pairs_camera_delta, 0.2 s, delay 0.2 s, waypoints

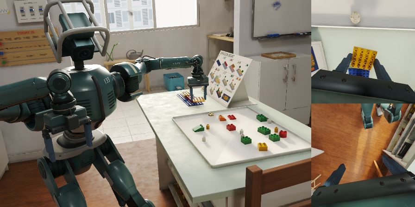R -249 136 860, 7 95 31, 72 -26 65, 110. L 240 -30 1625, 7 95 30, -100 7 -1, 63. Base. Camera 558, -7 -95 -31

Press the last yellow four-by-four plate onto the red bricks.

R: position x=+0 y=+0 z=+0 | L: position x=-17 y=-33 z=+120 rotation rx=+0.2 ry=-4.0 rz=-1.6 grip=-10 | base forward=+0 left=+0 turn_left=+0.0
